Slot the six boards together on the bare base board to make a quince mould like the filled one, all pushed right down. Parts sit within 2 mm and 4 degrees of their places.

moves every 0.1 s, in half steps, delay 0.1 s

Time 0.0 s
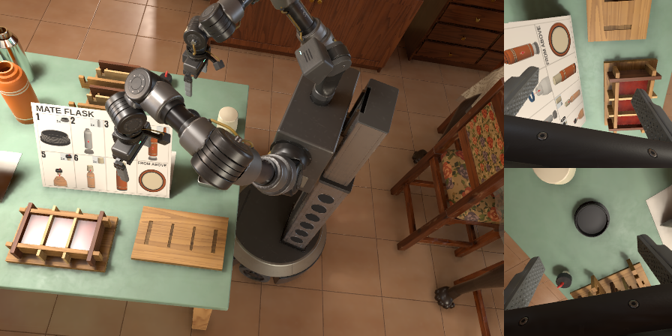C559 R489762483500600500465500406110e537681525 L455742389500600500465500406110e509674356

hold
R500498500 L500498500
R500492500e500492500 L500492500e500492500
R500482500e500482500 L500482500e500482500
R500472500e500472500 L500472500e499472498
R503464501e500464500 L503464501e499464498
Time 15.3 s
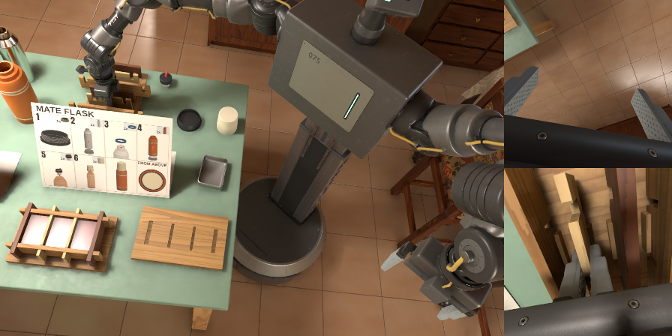C559 R408808490500600500506500600008e448694505 L596668292500600500574500433110e647601331

R504388499
R505380492497500499500
R506378483494500500500
R512382468487500500500
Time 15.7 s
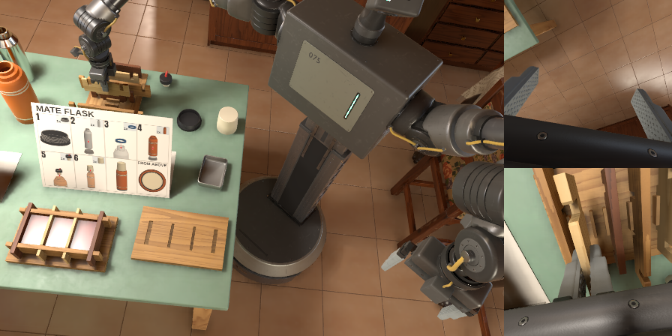C559 R409784488499600498506502600008e452680518 L596668292500600500574500433110e647601331

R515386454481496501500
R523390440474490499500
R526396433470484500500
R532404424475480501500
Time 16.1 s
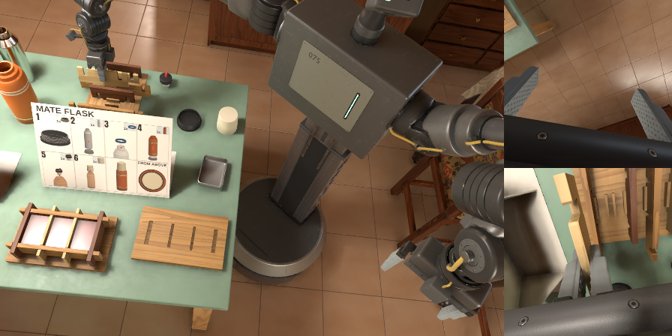C559 R413762478499598483500517599008e458676528 L596668292500600500574500433110e647601331

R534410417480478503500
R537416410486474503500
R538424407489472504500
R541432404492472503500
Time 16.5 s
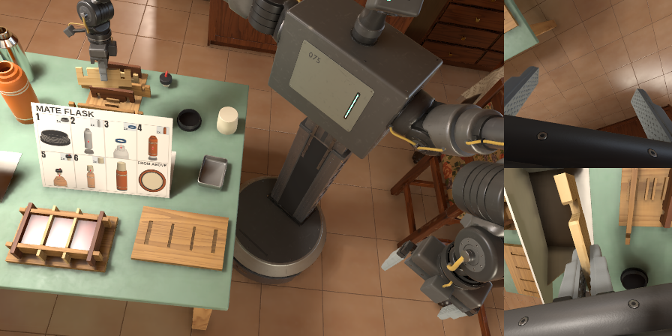C559 R420746462500596472483527595008e457673528 L596668292500600500574500433110e647601331

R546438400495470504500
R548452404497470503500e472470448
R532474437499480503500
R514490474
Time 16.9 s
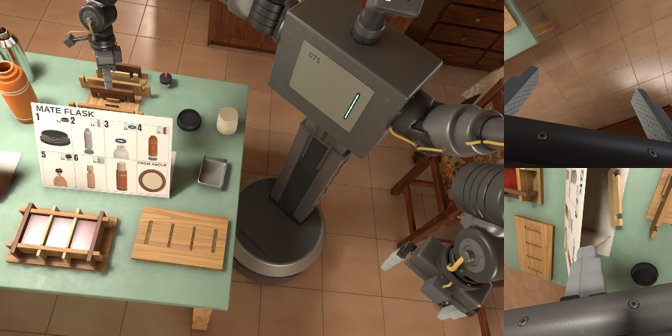C559 R428736444502595470466529590000e453669519 L596668292500600500574500433110e647601331

hold
hold
R496520525499500503540
R493542545500500504540
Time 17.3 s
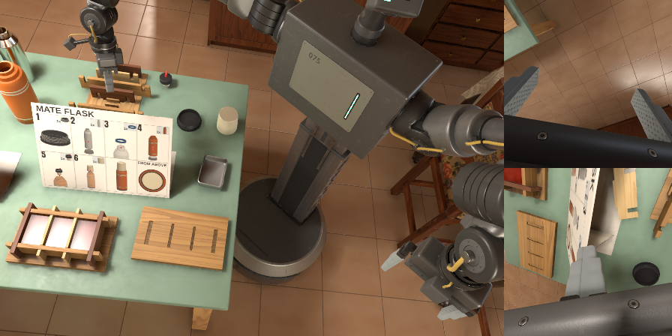C559 R428736444502595470466529589000e453669519 L596668292500600500574500433110e647601331

R491562563500500506540
R491570567501500508540
R491580563504502511540
R492586554504502511540
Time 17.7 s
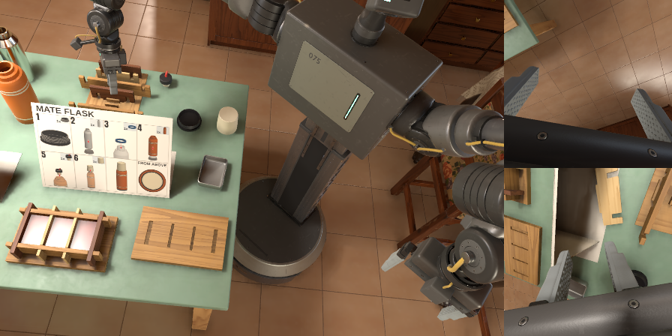C559 R426750457497596471464526590054e458674529 L596668292500600500574500433110e647601331

R493592539507502512534
R495596527509504514500
R498598511512504515500
R498600501512504515500
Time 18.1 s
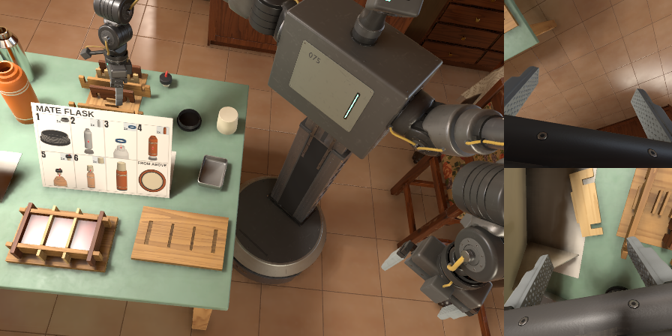C559 R425769463488597477464517592088e458677529 L596668292500600500574500433110e647601331

R499600492509502514500
R498600484509502514500e466522442
R499596475507502512500e464524430
R497588469505502513500e468532431
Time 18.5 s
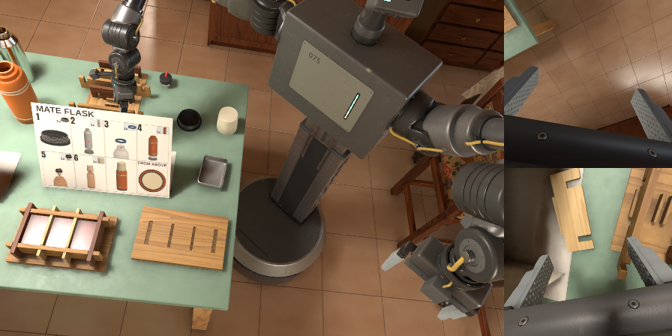C559 R425786461481597483465509593088e454681522 L596668292500600500574500433110e647601331

R498574471503502509500e479542442
R499558473501502508500
R499540479
R500526487
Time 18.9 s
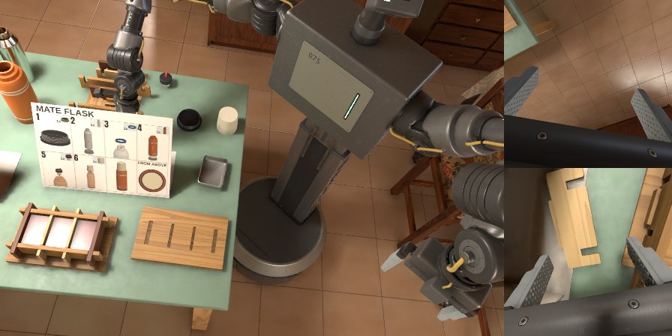C559 R424800456475596485465505594088e449687510 L596668292500600500574500433110e647601331

R500512494
hold
R500500500501500502500
hold
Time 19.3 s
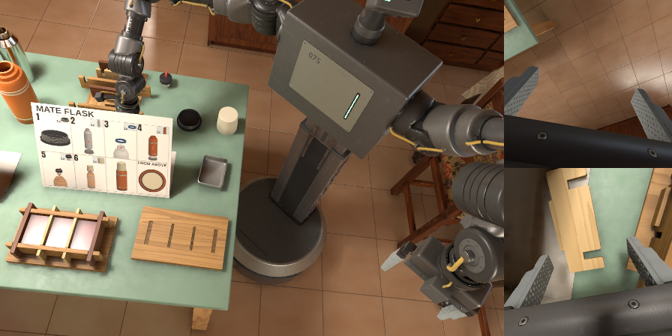C559 R424802455474595485465505594088e448690508 L596668292500600500574500433110e647601331

hold
hold
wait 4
R498522490500502500500
R497546480502502499500
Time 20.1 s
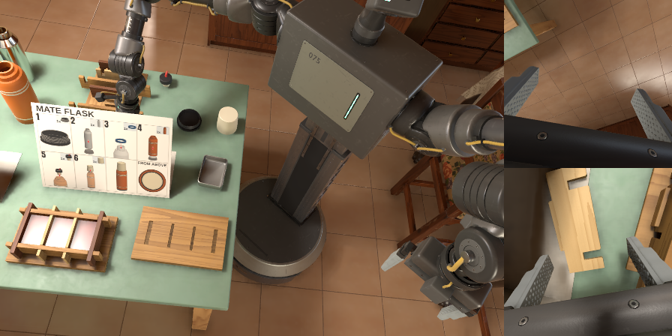C559 R424803455473595485465505594088e448690508 L596668292500600500574500433110e647601331

R496562472504502499500
R495562474
R494552479502502499500
R493540488
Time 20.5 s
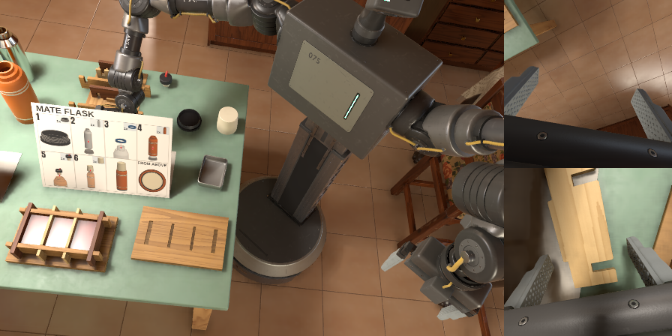C559 R423814450474596487467503594088e447696498 L596668292500600500574500433110e647601331

R495524493
R497516499
hold
hold
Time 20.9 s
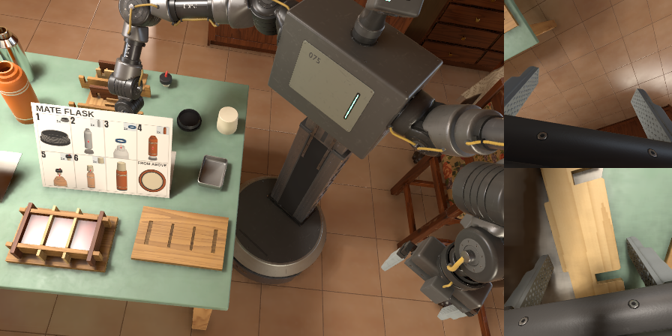C559 R422819449474596488467503594088e447701494 L596668292500600500574500433110e647601331

hold
R500500500500500500460
R500500500500500500460
R500500500500500500460
R500500500500500500460
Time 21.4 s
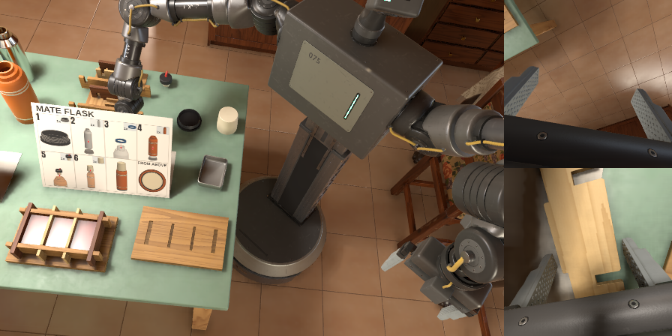C559 R422819449474596488467503594067e447701493 L596668292500600500574500433110e647601331

R500500500500500500490
R500500500500500500490
R502500499500500500490
hold
hold
R500500500
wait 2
R502482506501498497500 L496502506503508503460
R502462512500496496500 L491502510504518505460
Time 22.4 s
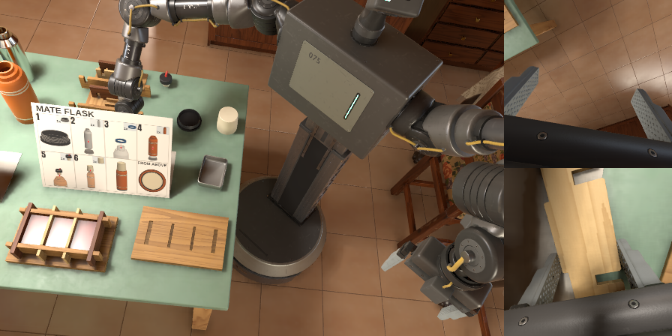C559 R422819449474596488467503594066e447701494 L596668292500600500574500433110e647601331

R498436524502490493500e497448537 L487504516507528508460e508498504
R493420534505486490500 L486504520508534510460e510500503
R486408543508480486500 L485504523509538514460
R481404547507478485500 L483502523509540514463
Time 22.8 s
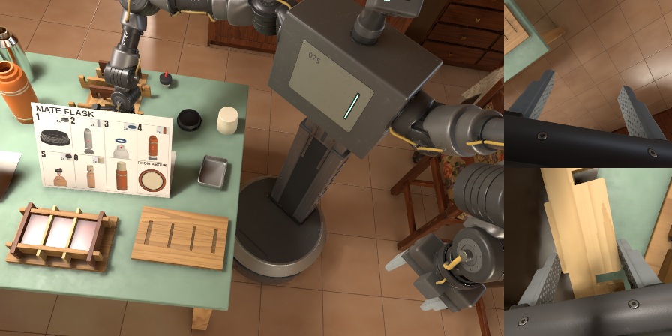C559 R422806454480597488460503592066e447690502 L594669295495600505560507420061e649601331

R482398549505476483500 L480504522510540516500
R484396550501478485500 L480504522507540514500
R493398550494480489500 L482504521506538517500
R499396549488484491500 L482504521506538517500e519520482
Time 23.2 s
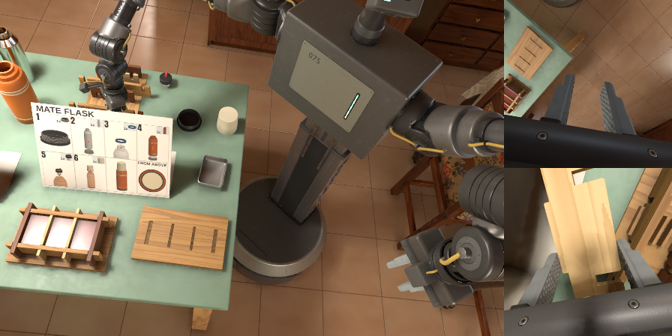C559 R419787463491599488447506585066e451680516 L590670300488598513535517408032e652603330

R508394546483486495500 L483504523506538517500
R516392539480488497500 L482504521504538518500
R525394527474490499500 L480504522505538519500
R531398516468494501500 L482504521503536520500
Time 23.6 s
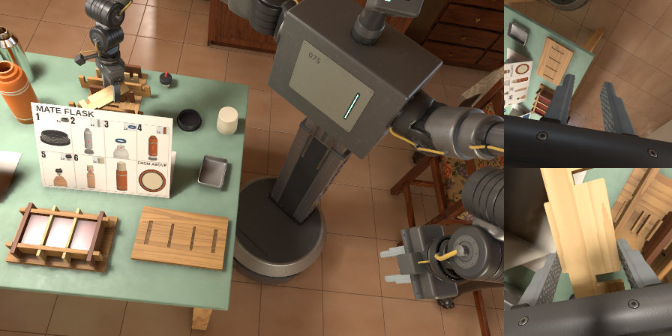C559 R420769470495597478441515579066e459677530 L587670303482596520511522403032e654606327

R539408501467498504500 L482504521503536520500
R545416488466500506500e572528569 L482504521501536521500
R550430473466502506500e566528559 L482502521502536523500
R554440461466502506500e563532549 L482504520502536523500
